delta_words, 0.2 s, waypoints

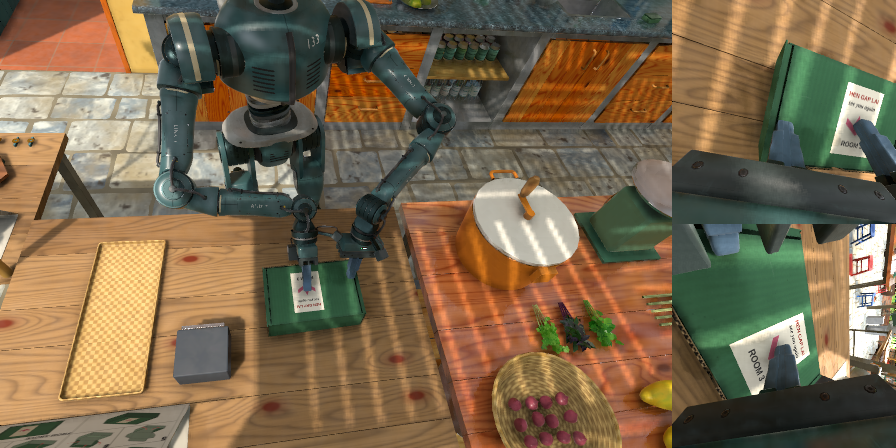R 36 932 453, 12 73 -67, 13 -68 -72, 0. L 154 934 499, -11 93 -36, -97 -18 -17, 0. Base. Camera 1023, 10 81 57, 99 -12 0

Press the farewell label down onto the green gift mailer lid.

R left 5 down 5 away 32 tipaway 0 L right 1 down 6 tipaway 0 open 1 B500500500
